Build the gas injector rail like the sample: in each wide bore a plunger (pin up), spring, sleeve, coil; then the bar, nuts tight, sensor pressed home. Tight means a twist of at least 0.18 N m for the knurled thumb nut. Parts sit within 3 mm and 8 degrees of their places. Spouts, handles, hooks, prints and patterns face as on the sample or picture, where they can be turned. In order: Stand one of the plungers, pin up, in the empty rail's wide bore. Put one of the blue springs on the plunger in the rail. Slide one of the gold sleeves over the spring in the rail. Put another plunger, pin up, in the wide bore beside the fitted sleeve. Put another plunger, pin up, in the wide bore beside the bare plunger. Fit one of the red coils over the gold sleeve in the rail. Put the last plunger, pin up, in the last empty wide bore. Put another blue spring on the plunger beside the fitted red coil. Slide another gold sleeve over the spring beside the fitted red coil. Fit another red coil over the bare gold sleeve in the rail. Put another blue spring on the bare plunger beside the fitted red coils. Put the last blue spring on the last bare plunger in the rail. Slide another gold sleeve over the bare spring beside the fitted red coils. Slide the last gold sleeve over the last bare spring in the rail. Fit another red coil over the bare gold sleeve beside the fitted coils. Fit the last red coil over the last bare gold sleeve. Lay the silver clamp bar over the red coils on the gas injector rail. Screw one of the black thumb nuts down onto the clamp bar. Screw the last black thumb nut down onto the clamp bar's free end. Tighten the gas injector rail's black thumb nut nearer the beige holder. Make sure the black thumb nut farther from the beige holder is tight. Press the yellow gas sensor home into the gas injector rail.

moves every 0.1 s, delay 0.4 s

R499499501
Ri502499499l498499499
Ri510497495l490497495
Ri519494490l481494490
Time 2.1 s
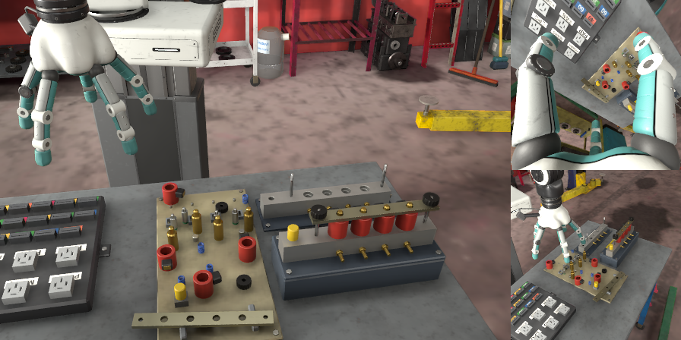C536 R443582394500600500600500494158t500410647i585472647m553573647r447573647l415472647e429467481

Ri518494489l482494489
Ri517495487l483495487
hold
Ri509497492l491497492
hold
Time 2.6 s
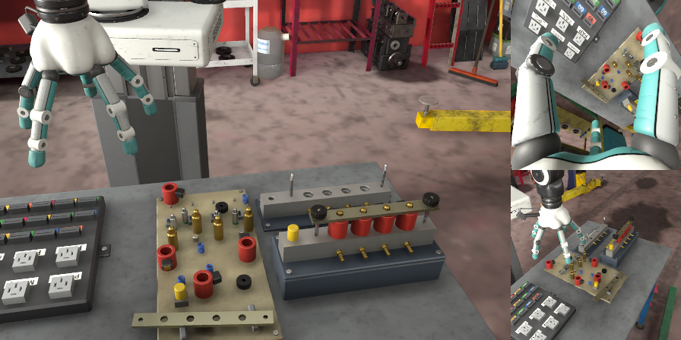C536 R443582394500600500600500494158t500410647i596469642m553573647r447573647l404469642e429468480

Ri504498496l496498496
R499497502t500504500m498497500r502497500
R499493502500501500500t500507500m496494500r504494500
R500489503500503500500t500510500m494492500r506492500
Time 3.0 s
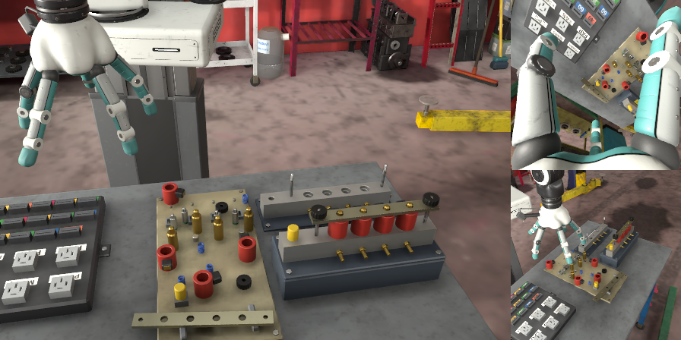C536 R443582394500600500600500494158t500410647i610464632m553573647r447573647l390464632e429468480

R501486504500505500500t500510500m494492500r506492500
R501489505500506500500t500508500m494492500r506492500
R502494506500507500500t500506500m494492500r506492500
R503498506500508499500t500505500m494491500r506491500
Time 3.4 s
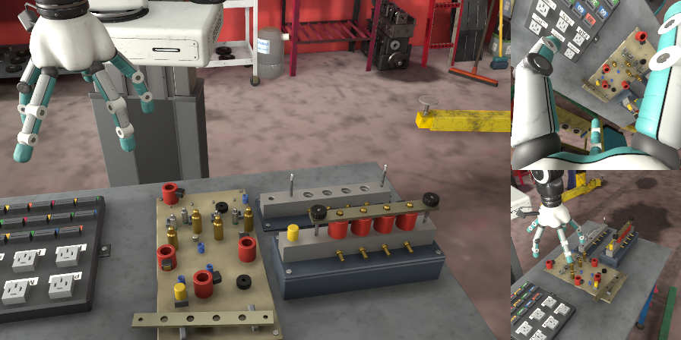C536 R443581394500600501600500493152t500416647i612463629m549568647r451568647l388463629e429467481

R503499505500509499500t500506500m494491500r506491500
R502499505499509500500t500507500m494491500r506491500
R502499506499509500500t500508500m493491500r507491500
R503499506500508500500t500508500m493491500r507491500
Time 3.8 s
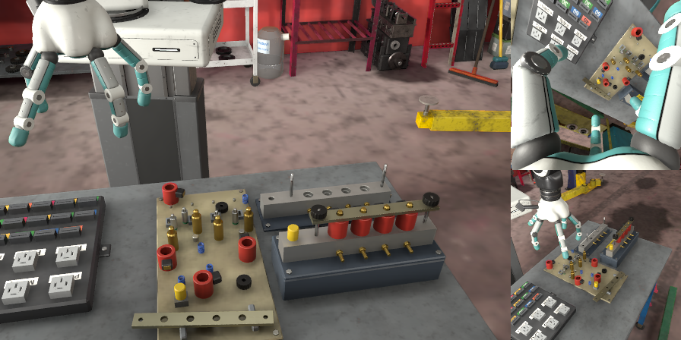C536 R444577396500600501599501483128t500427647i612463629m542558647r458558647l388463629e428466484

R503499506501508500500t500508500m493491500r507491500
R503499506500509500500t500508500m493491500r507491500
R503499506500509500500t500508500m493491500r507491500
R502499506500508500500t500509500m493491500r507491500
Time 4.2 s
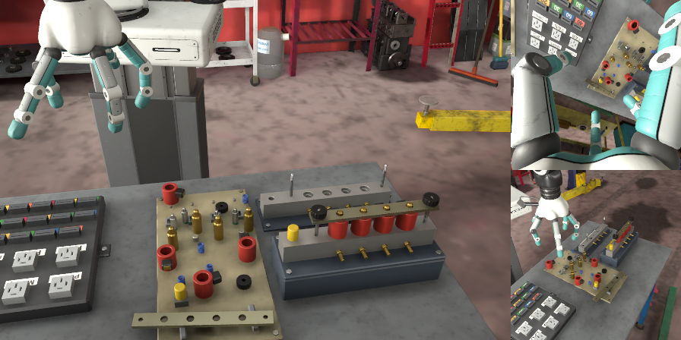C536 R446577398500600500595500470104t500436647i612463629m534547647r466547647l388463629e428466486

R503499505500508499500t500509500m493490500r507490500
R503499505500509499500t500510500m493490500r507490500
R503499506500509500500t500511499m493490499r507490499
R503499506500508500500t500511499m493491499r507491499
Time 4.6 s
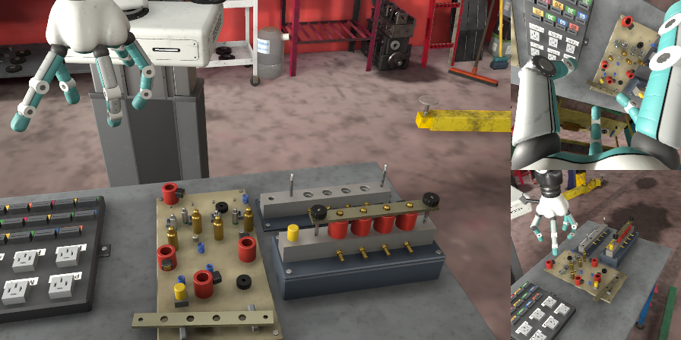C536 R448577400500600500591501458079t500446647i612463629m526536647r474536647l388463629e429466487

R503499506500508500500t500511500m493491500r507491500
R503500506500509500500t500511500m494491500r506491500
R503500506500509500500t500511500m497496500r503496500
R503499506500508500500t500511500m497496500r503496500
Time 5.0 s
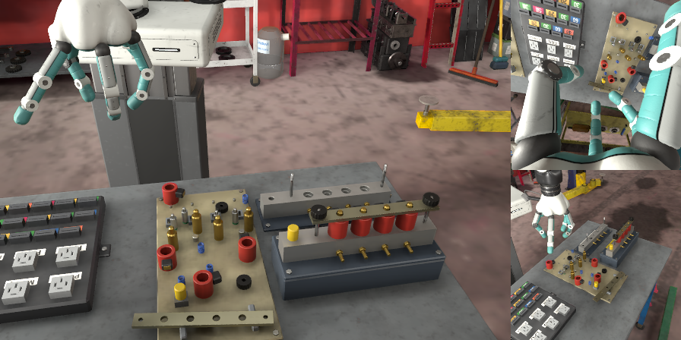C536 R449577402500600500585500447051t500459647i612463629m517524647r483524647l388463629e429465488

R503499506500508500500t500511500
R503499506500509500500t500503498m497496498r503496498
R502499505500509499500t500513492i496502503m492488492r508488492l504502503
R502499505500508499500t500502501i501500500m501500500r499500500l499500500
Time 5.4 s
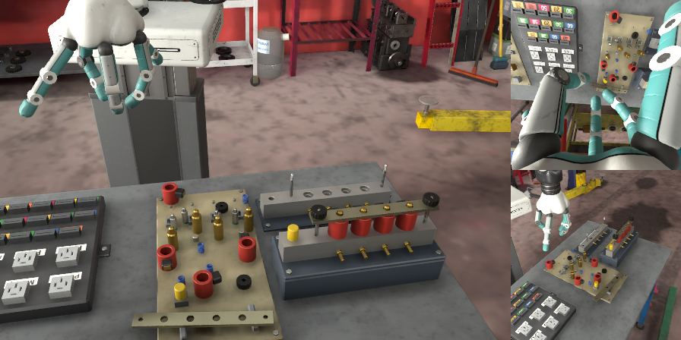C536 R451577404500600500578500437029t500471647i612463629m511516647r489516647l388463629e429465490

R503499506500508500500t500503500i500501500m498497499r502497499l500501500
R503499506500509500500t500511494i497501503m493491494r507491494l503501503
R503499506500509500500t500498502i502499499m502504502r498504502l498499499
R503499506500508500500t500495504
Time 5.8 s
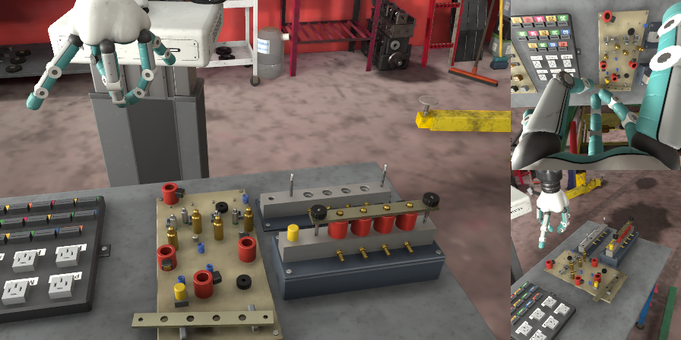C536 R453577406500600500568500427008t500485642i610464631m507508643r493508643l390464631e429465491

R503499505500508500500
R503499505500509500500
R503499505500509500500
R503499506499509500500
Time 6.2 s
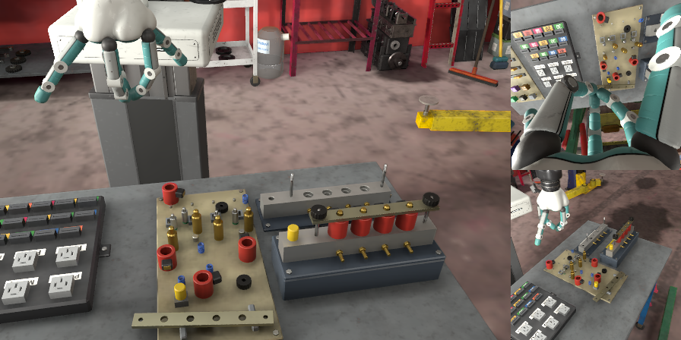C536 R454577408500600500559500420002t500490642i610464631m507506643r493506643l390464631e429465493

R503499506499508500500
R503501506500508499500
R502503505500509499500
R502511505500509500500
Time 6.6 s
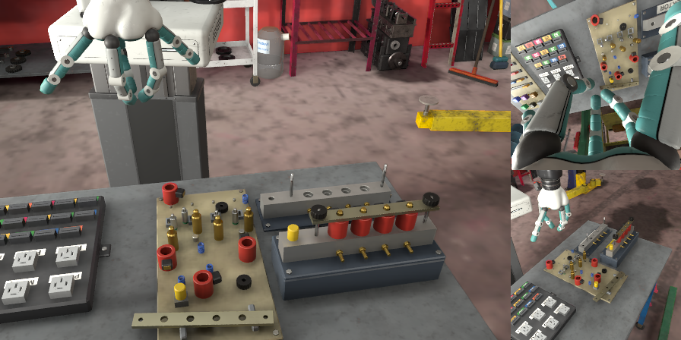C536 R456577410500600500547500412018t500483647i613463629m510514647r490514647l387463629e429464494

R503521505500508500500
R503531505500508500500
R503538505500509500500
R503542506500509500500
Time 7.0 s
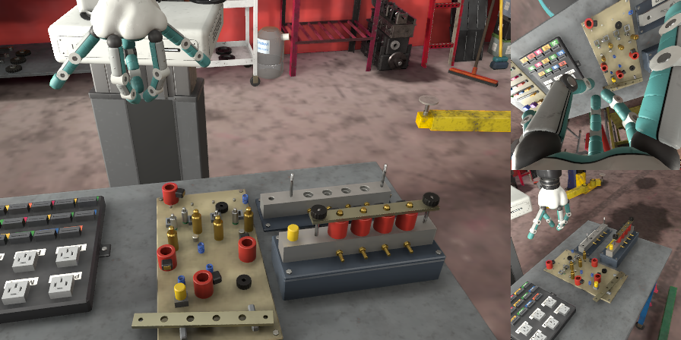C536 R458578412500600500535499406018t500483647i613463629m510514647r490514647l387463629e428464495

R503543506500508499500
R503542505500508499500
R503542506500509500500
R503542506499509500500
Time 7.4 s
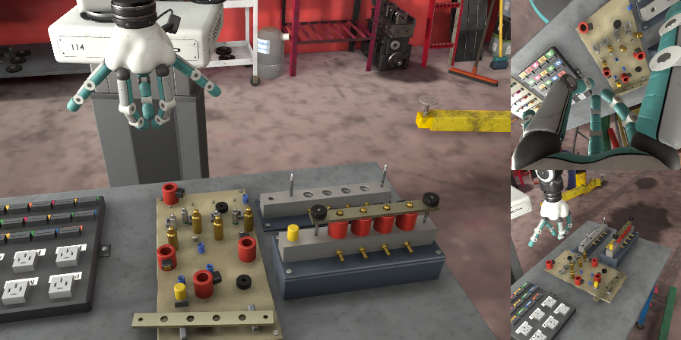C536 R459590413500600500525500403018t500483647i613463629m510514647r490514647l387463629e431465489

R503542505499508500500
R501531504500505500500
R500513503
R499501502499501499500
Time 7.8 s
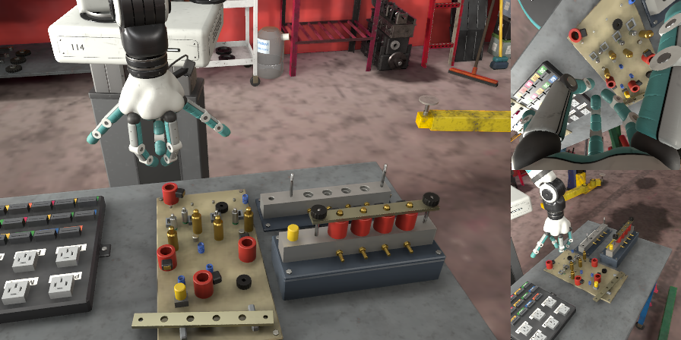C536 R461609415500600501512501401018t500483647i613463629m510514647r490514647l387463629e436469477

hold
hold
hold
hold
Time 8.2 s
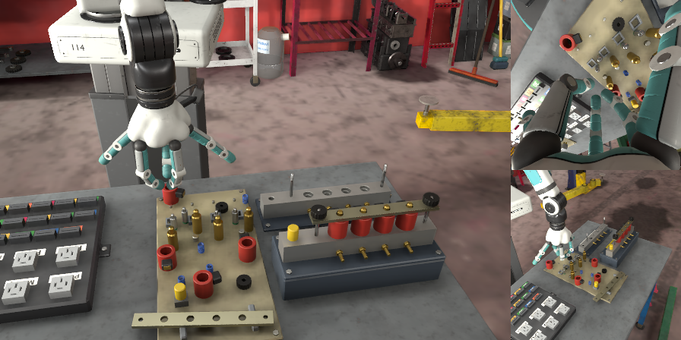C536 R462622417500600500504500400018t500483647i613463629m510514647r490514647l387463629e441474468

hold
R498498502
hold
hold
hold
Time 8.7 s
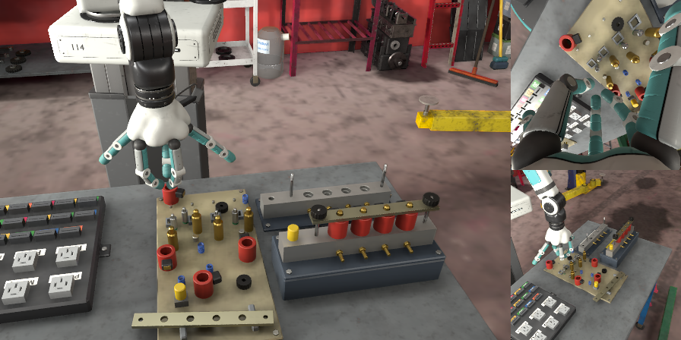C536 R462622417500600500503500400018t500483647i613463629m510514647r490514647l387463629e440474468

R500512501500501500500
R500524502500502500500
R500521502500502500500
R500510502
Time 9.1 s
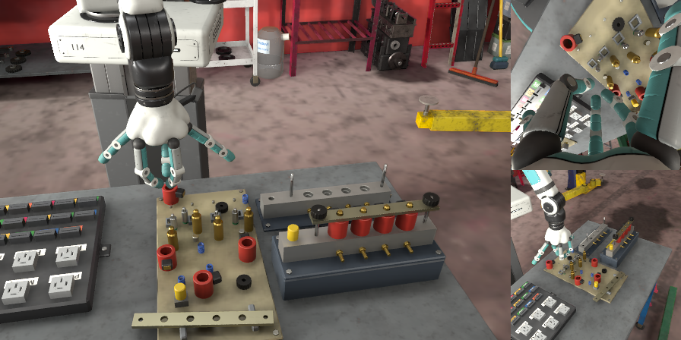C536 R462622417500600500503500400018t500483647i613463629m510514647r490514647l387463629e440474469

hold
R499500502
hold
hold
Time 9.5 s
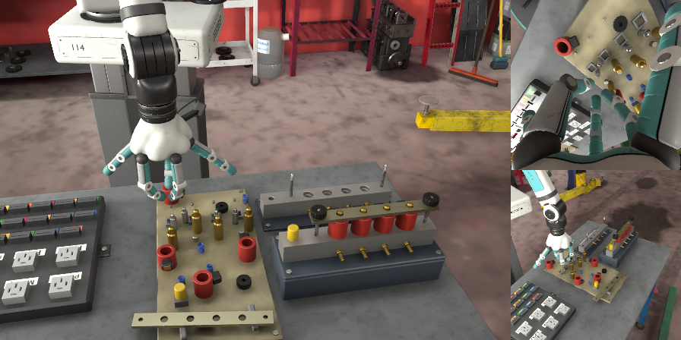C536 R462629417500600500501500400018t500483647i613463629m510514647r490514647l387463629e443477463

R499494501
R499491500
R500495498
R501503496
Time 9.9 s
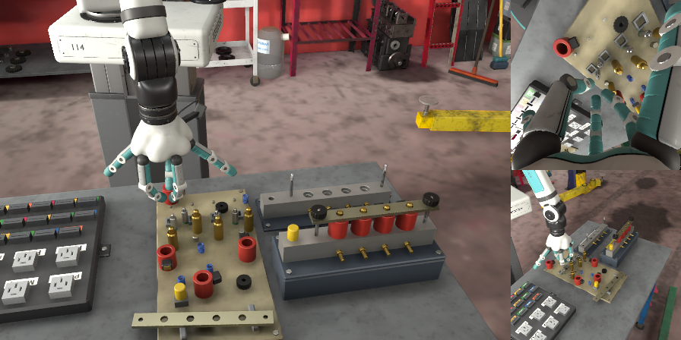C536 R462630417500600500501500400018t500483647i613463629m510514647r490514647l387463629e443478463

R501515497
R500524499
R499521501
R499513502500500500500
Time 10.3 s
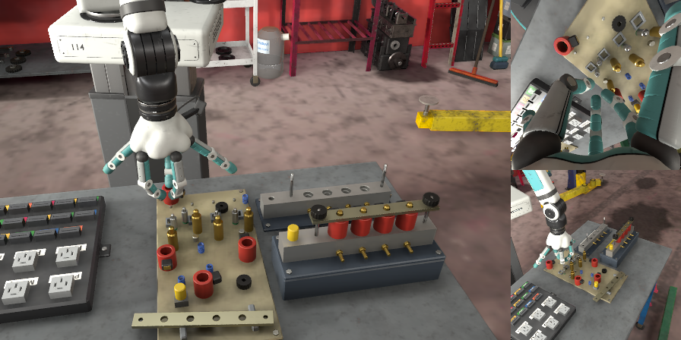C536 R462628417500600500501500400018t500483647i613463629m510514647r490514647l387463629e442477464

R499505502
hold
R499499501
hold
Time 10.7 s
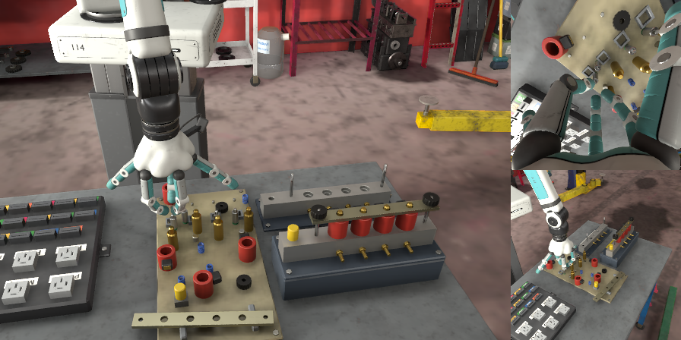C536 R463637416500600500501500400018t500483647i613463629m510514647r490514647l387463629e445482457

R499500501
R499505501
R499510501
R499512501
R499510500
R499508501
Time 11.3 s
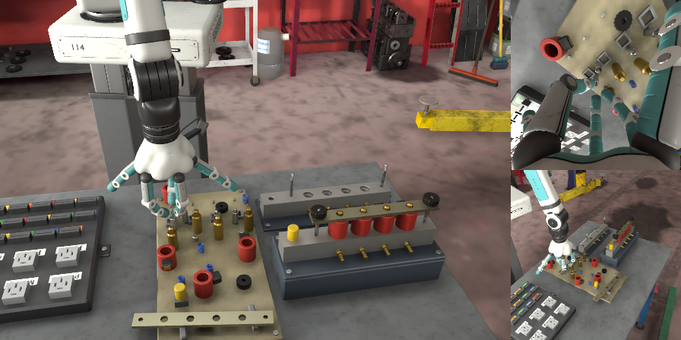C536 R463638416500600500501500400018t500483647i613463629m510514647r490514647l387463629e446483456

R499507501t500502500m499499500r501499500
R499505501t500505500m497496500r503496500
R499503501t500505500
Rt500505500m497496500r503496500
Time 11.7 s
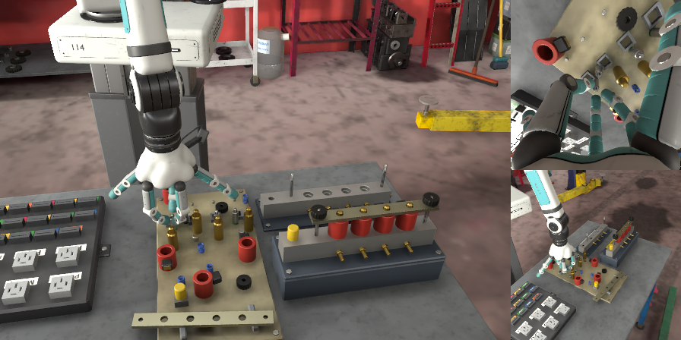C536 R463643416500600500501500400018t500483647i613463629m510514647r490514647l387463629e447486453

Rm497495500r503495500
Rt500502499m499498499r501498499
Rt500505497i498501502m497496497r503496497l502501502
Rt500509495i494502505m495494495r505495495l506502505
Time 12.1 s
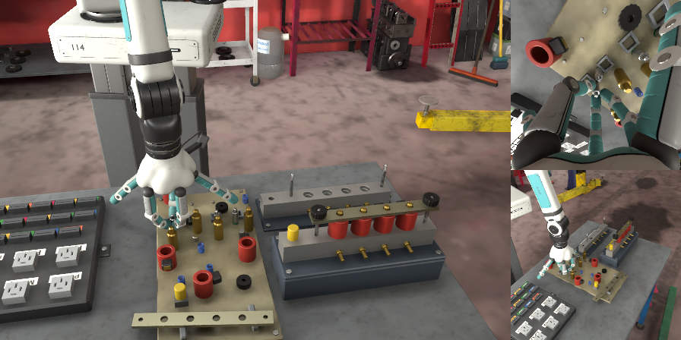C536 R463645416500600500501500400011t500487647i613463629m508511647r492511647l387463629e448488451

R499497501t500510494m495493495r505494495
R499493501i494502505m495494495l506502505
R500483501t500508495i494502505l506502505
R501473502i494502505l506502505
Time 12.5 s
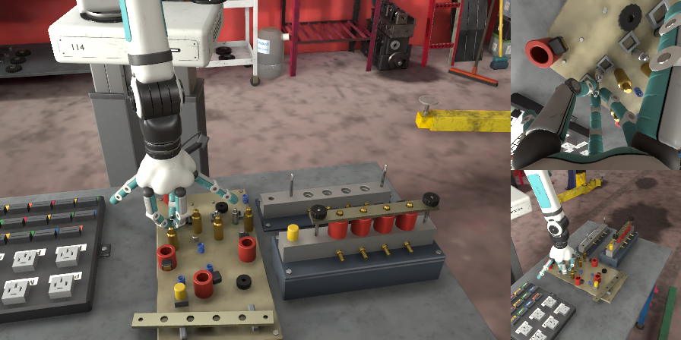C536 R463645416500600500501500400009t500488647i612463629m508510647r493510647l387463629e448488451

R508464503500499499500i494502504l506502504
R517460505i494502504l506502504
R532458509500497500500i494502504l506502504
R544458512500496500500i493502504l507502504
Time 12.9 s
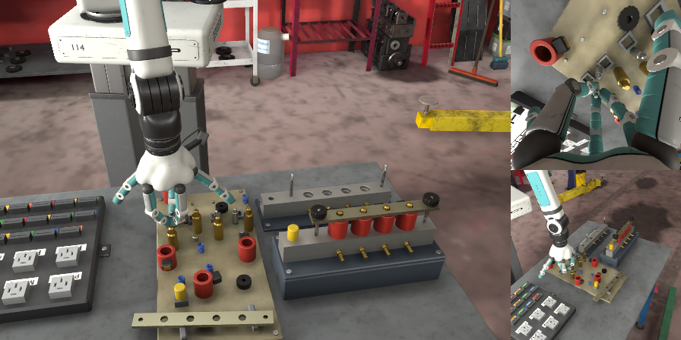C536 R463643416500600500501500400007t500489646i606465635m507510647r493510647l394465635e447486453

R552461514501496500500
R555467515501496500500
R556477514500496500500i497501501l503501502
R556487514500496499500
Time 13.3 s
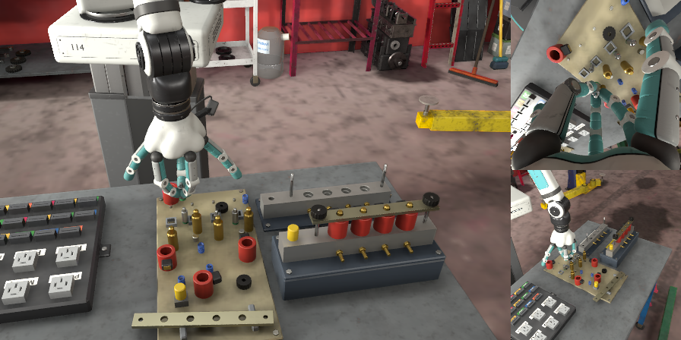C536 R470626418500600500503500400007t500489646i598468641m507510646r493509646l402468641e446477466

R555497515501495499500i497501501l502501501
R555503514501495499500
R551513513500496499500
R544523512500497499500
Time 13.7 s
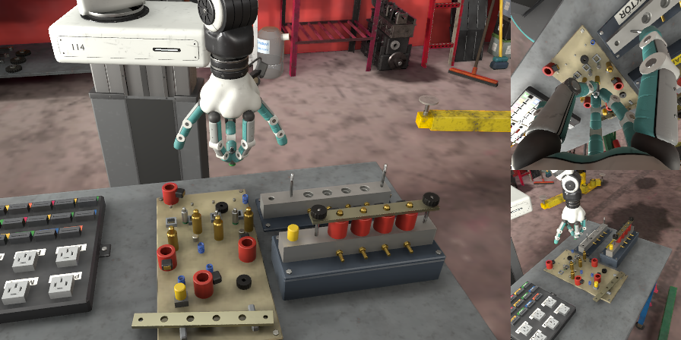C536 R491613423500600500509500400007t500489646i593470644m507510646r493509646l407470644e450473476

R530532509500498499500
R517537505500498499500l501500500
R506536502
R501530501
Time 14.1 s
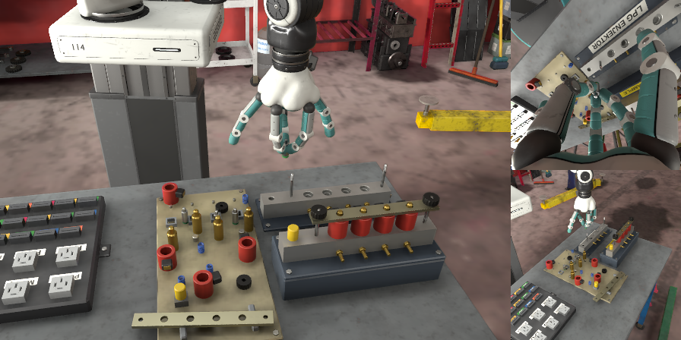C536 R517614430500600500516500401007t500489646i589471645m507510646r493509646l410471645e462478476

R499519501
R499509501
hold
hold
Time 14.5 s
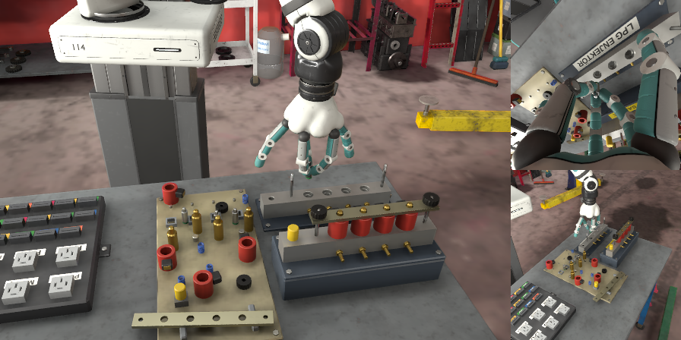C536 R527629433500600501519501402007t500489646i589471645m507510646r493509646l411471645e473488471

hold
R499501500
R500504499
R500505499
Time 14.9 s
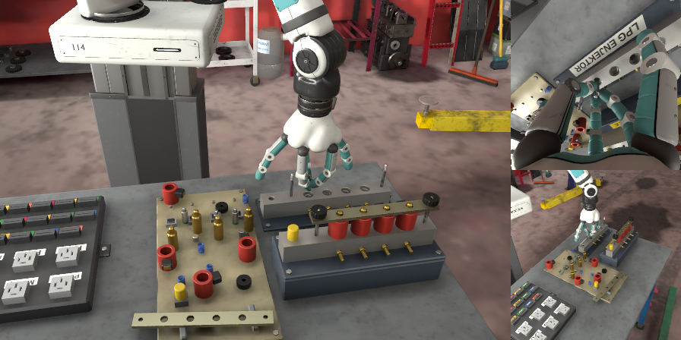C536 R527634433500600500519500402007t500489646i589471645m507510646r493509646l411471645e476491469

R499504500
R499505501
R499506501
R499506501
R499505501t500506497m497495497r504496497
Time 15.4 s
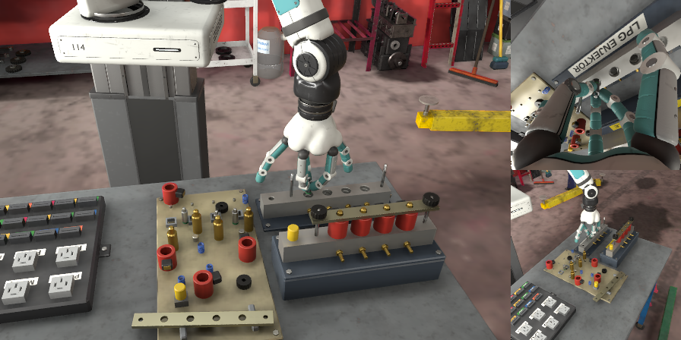C536 R527636432500600501519500402007t500489646i589471645m507510646r493509646l411471645e477492469

R499504501t500502499m499498499r501499499
R499503501t500499500m500501500r499500500
hold
Rt500499500m500501500r500501500
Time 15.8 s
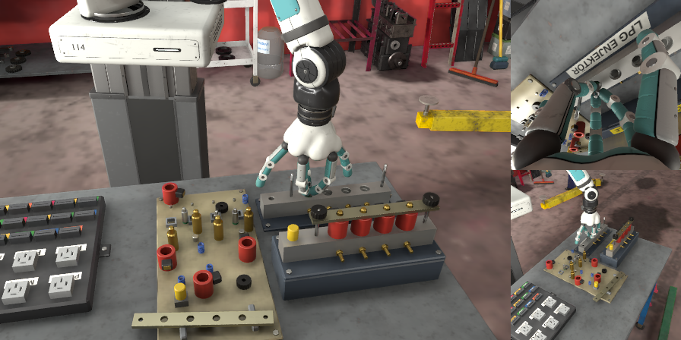C536 R527639432500600500519500402007t500489646i589471645m507510646r493509646l411471645e478494468

Rm501501500r499501500
Rt500497500m502503500r498503500
Rt500495500m503504500r497504500
Rt500495500m503504500r497504500
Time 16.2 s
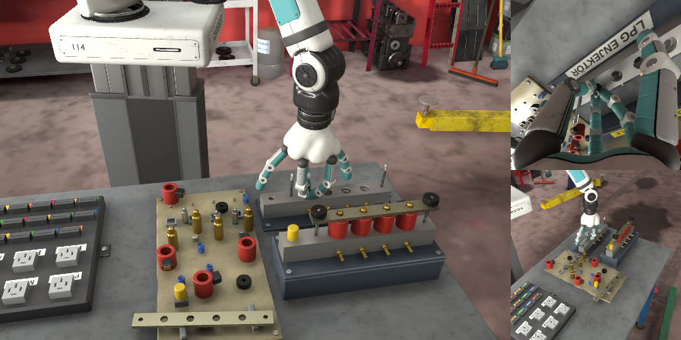C536 R527640432500600500519500402010t500487647i589471645m508511647r492510647l411471645e479494467

Rt500496500r498504500
Rt500498500m502502500
Rt500501500
R499496500r499501501
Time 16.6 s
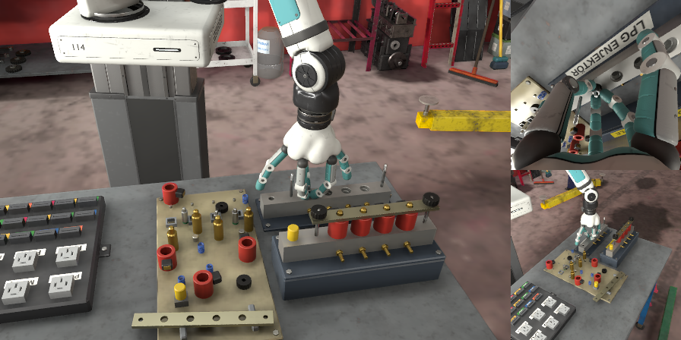C536 R527640432500600500519500402014t500485646i589471645m509513646r491512646l411471645e479495467

R499490500i523493484m500500501l476493484
R499479501i523493485m499500500r500499500l477493484
R498468502t500504498i515495490m497497498r503496498l486495490
R494460502500501500500t500500501i507498494m499498500r502498500l494498494
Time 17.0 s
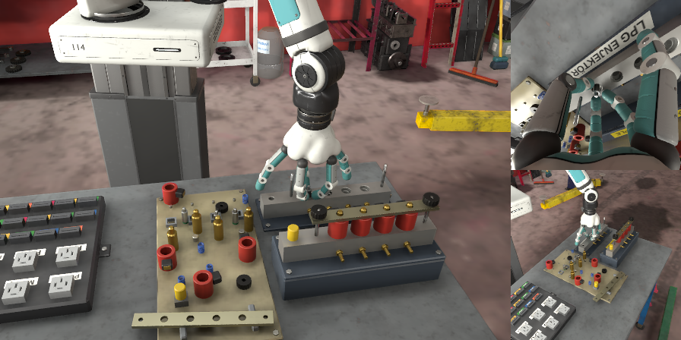C536 R527640432500600500519500402021t500482646i589471645m511515646r489515646l411471645e479495467

R486459503500503500500t500501499i502499498m499498499r501499499l498499498
R470468505500506500500t500504498i497501502m498497498r502497498l502501502
R455481507500509501500t500499500i501500499m500501500r499500500l498500499
R446499508500510501500t500497502m501501502r499501502
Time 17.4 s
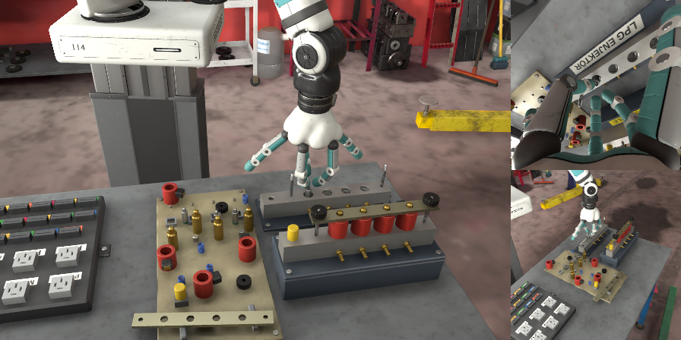C536 R527630432501600500519500402017t500485645i610464632m510514645r490514646l390464632e475490470

R446515508500510500500l498499498
R457530506500509500500
R472538505500506501500
R486539503l498499498
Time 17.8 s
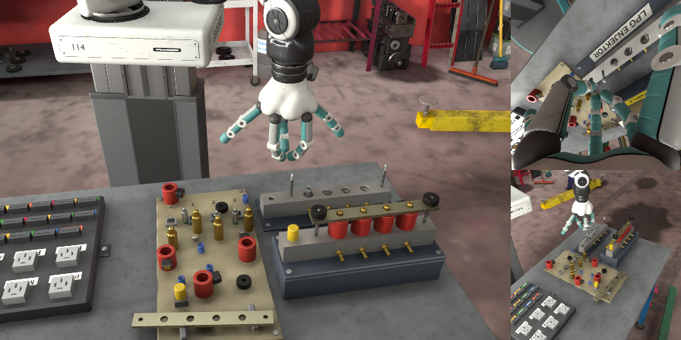C536 R512619434500600500509500400015t500486645i611464631m509513645r491512645l388464630e463479476

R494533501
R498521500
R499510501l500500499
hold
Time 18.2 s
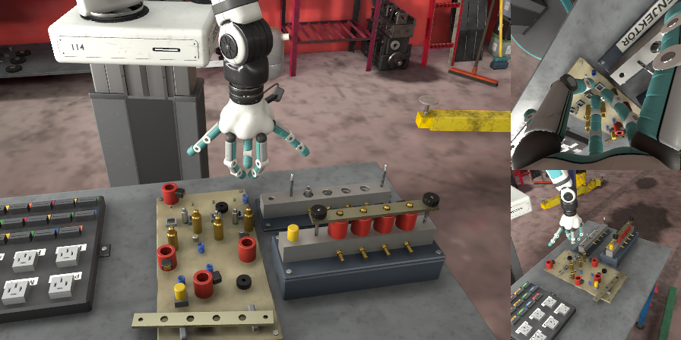C536 R496633436500600500498500400018t500483647i612464629m510514647r490514647l389464631e461479472

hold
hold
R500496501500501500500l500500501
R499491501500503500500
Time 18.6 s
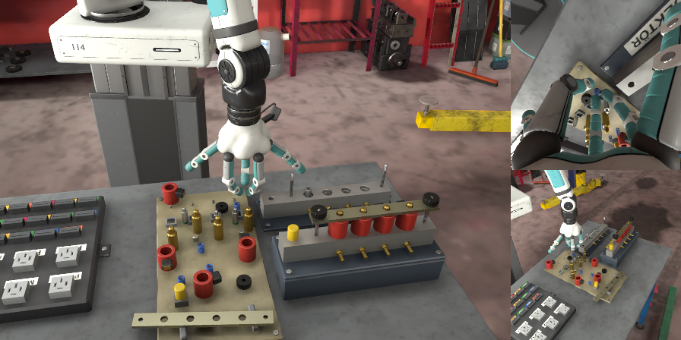C536 R496641436500600500498500400019t500483647i612464629m510514647r490514647l388463629e466485466

R498481500500511500500l500500501
R497472498500520500500
R496469496500533499500
R495473494500544499500l499500499
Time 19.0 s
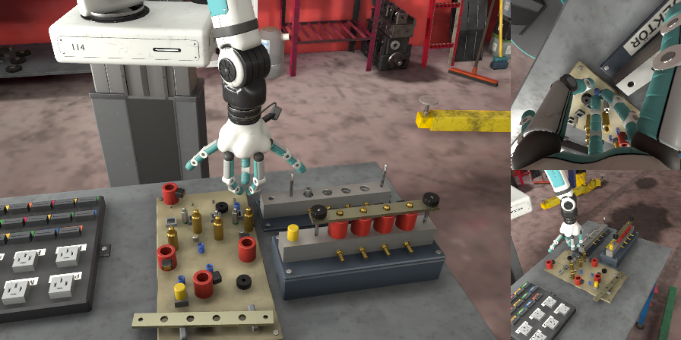C536 R496640436500600500497500400018t500483647i612464629m510514647r490514647l387463629e466485466

R494484493500551500500
R494496493500552500500
R495510493500552500500l498499498
R495520493500549500500
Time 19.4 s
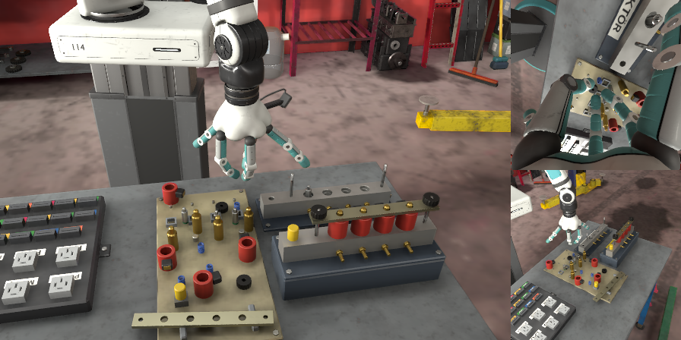C536 R495629435501600500460500408018t500483647i612464629m510514647r490514647l389464631e460479471

R495527495500539500500
R496529497500528500500l499500499
R498522499500515500500
R499512500
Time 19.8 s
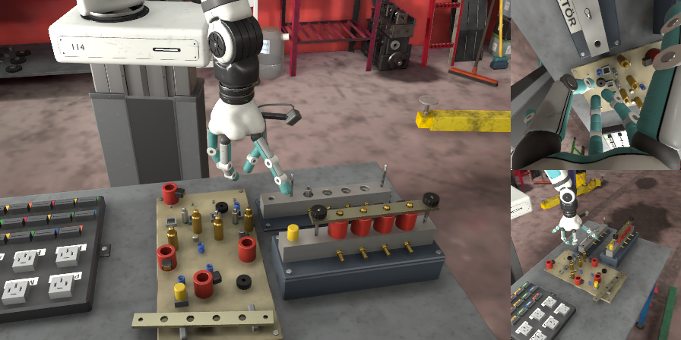C536 R493630432500600500408500461018t500483647i612464629m510514647r490514647l388464630e457478471

R499504501499501499500
hold
Rl498499498
hold
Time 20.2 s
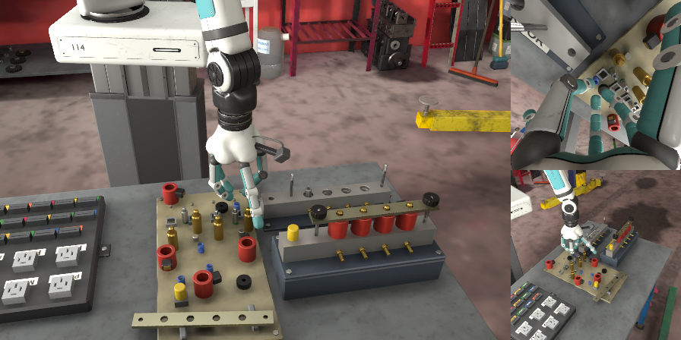C536 R492640430500600500400500495018t500483647i612464629m510514647r490514647l388464630e463485463

hold
R499504501
R499509501500499501500
R499511501
R499510501
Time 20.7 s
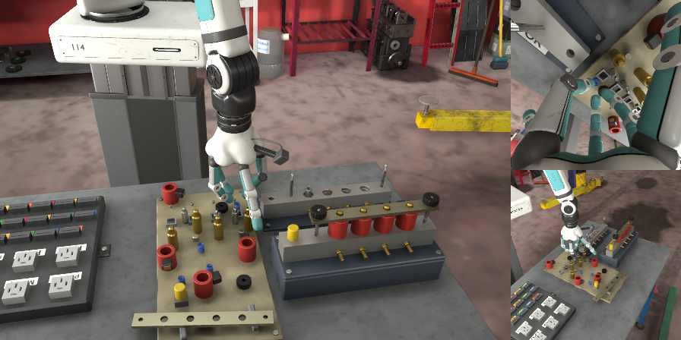C536 R492641430501600500400501496018t500483647i612464629m510514647r490514647l388463630e463486463

R499508501
R499506501t500502500m499498500r502498500
R500504501t500506500m497495500r504495500
R500503501m496496500
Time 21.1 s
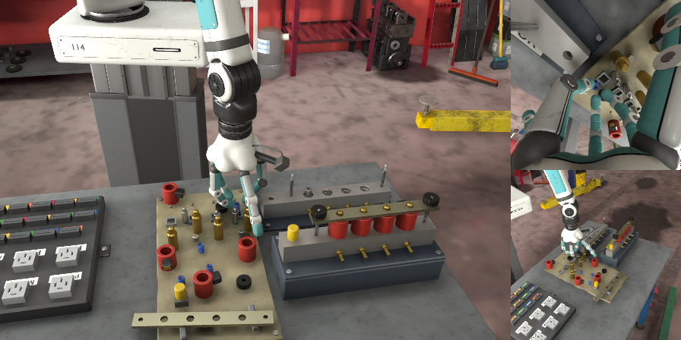C536 R492645430500600500400500495018t500483647i612464629m510514647r490514647l387463629e465488461

Rt500506500m499499499r504495500
Rt500506499r504495499
Rt500503498i500500501m497495498r502497498l501500501
Rt500504496i497501503m496493497r503495495l503501503
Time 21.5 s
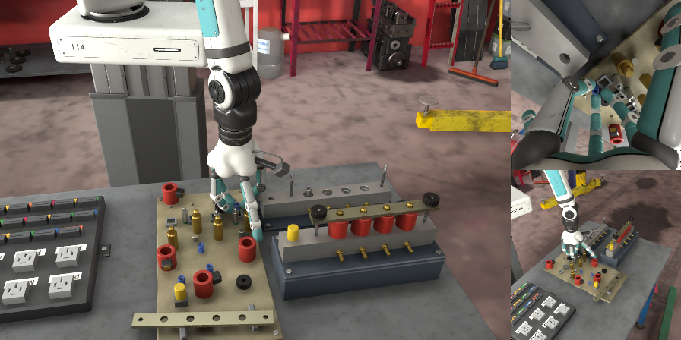C536 R492648430500600500400500495013t500487647i612464629m509513648r492511647l387463629e466490459

R499500501t500503497i494502505l505502505
R499498501i494502505m496494497r503496497l506502505
R500494501i494502505l505502504
R502485501500498499500i494502505m495494497l504501503
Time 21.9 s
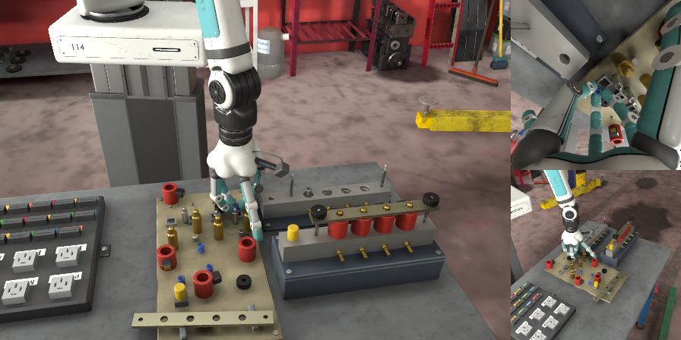C536 R492648430499600500400499495010t500490647i613464629m509513648r493510648l387463629e467491459

R505474501500494500500t500502499i494502504r503498498l505502503
R513465502500483500500m497495497r503499499
R523460503500472500500i498500501m497496497l503501502
R532458503500462500500
